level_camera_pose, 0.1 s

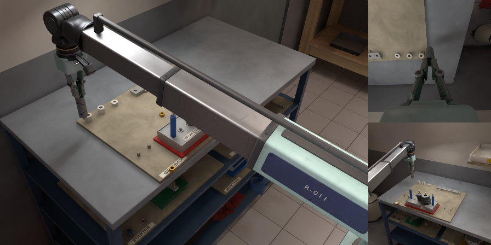R -309 645 869, -1 100 0, -67 0 -75, 8. Base. Camera 826, 1 66 75, 100 -1 0
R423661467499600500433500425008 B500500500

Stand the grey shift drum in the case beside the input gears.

R441655465500600500433500425000
